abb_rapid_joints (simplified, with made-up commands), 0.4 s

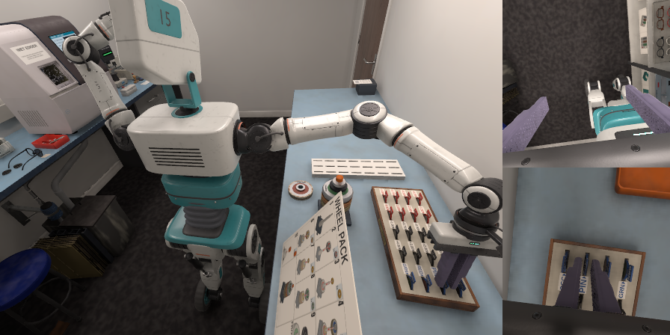R joints 150 77 48 63 64 70 -140, -214 -739 65, -21 0 -98, 1 100 0, 16. L joints 161 28 -118 84 149 -109 50, 335 163 433, 0 0 -100, 0 -100 0, 128. Torso joints 389. Base. Camera -566 -377 700, 75 22 -62, 20 -97 -11
T_ROB_R: MoveAbsJ [150.4,77.1,48.3,63.2,63.9,69.9,-140.4], v10, fine, tool0;
T_ROB_R: g_MoveTo 15.7;
T_ROB_L: MoveAbsJ [161.5,27.8,-118.4,83.9,148.9,-109.0,50.1], v10, fine, tool0;
T_ROB_L: g_MoveTo 128.0;
Set_torso [388.6];
Set_base [0.0,0.0,0.0];

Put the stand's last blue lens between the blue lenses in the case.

T_ROB_R: MoveAbsJ [150.8,75.6,41.3,62.5,66.8,77.3,-138.7], v150, fine, tool0;
Set_base [-0.1,-0.1,0.0];
